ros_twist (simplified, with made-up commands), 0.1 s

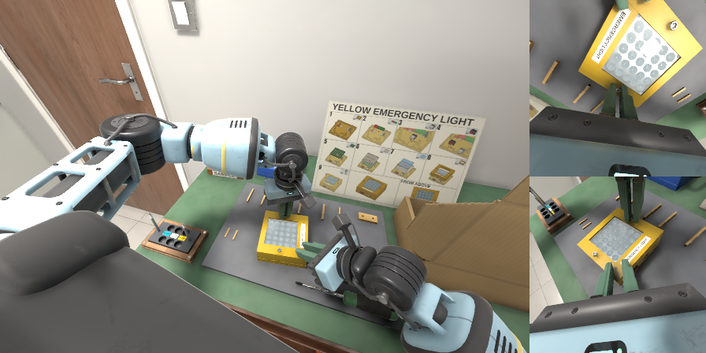R 405 72 954, 28 72 -64, 94 -35 0, 16. L 489 160 951, 1 0 -100, -65 76 0, 8. Base. Camera 130 38 1416, 67 35 -66, 46 -89 0

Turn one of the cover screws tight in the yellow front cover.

right_twist: {linear: {x: 0.000, y: 0.000, z: 0.000}, angular: {x: 0.00, y: 0.00, z: 0.00}}
right_gripper: {position: 0.016}
left_twist: {linear: {x: 0.000, y: 0.000, z: 0.000}, angular: {x: 0.01, y: 0.02, z: -2.16}}
left_gripper: {position: 0.000}
cmd_vel: {linear: {x: 0.000, y: 0.000}, angular: {z: 0.00}}
